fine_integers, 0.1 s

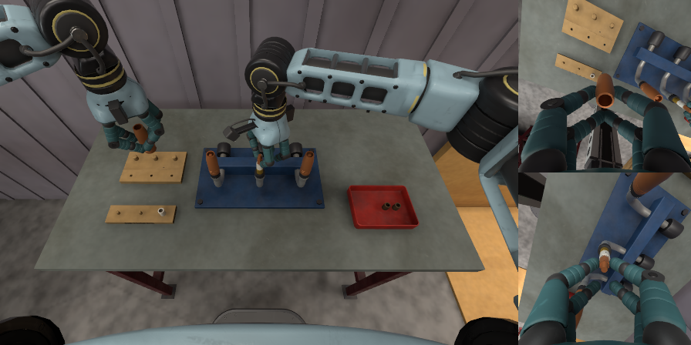R 466 -17 182, 0 0 -100, 88 48 0, 11, tips 19 -14 131, 19 14 131, -19 14 131, -19 -14 131. L 438 228 263, 0 0 -100, 39 -92 0, 16, tips 18 16 130, 19 -16 130, -19 -5 126, -19 5 126. Base. Head 0 57. Camera 125 2 632, 55 0 -84, 0 -100 0
46576,-1669,18177,-16085,-26972,68,1134,1875,-1363,13100,1857,1391,13130,-1857,1422,13105,-1857,-1368,13126,43828,22773,26340,30778,6168,-56,1587,1848,1633,12987,1857,-1573,12984,-1857,-477,12576,-1857,471,12587,0,0,0,29,9898

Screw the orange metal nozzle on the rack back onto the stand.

46387,-1728,18230,-17478,-26086,88,0,1875,-830,12952,1857,658,12932,-1857,732,12905,-1857,-679,12927,43830,22771,26376,30782,6168,-45,107,1849,-1261,11396,1757,2732,9682,-1857,2364,10423,-1857,-2425,10290,1,7,2,36,9896
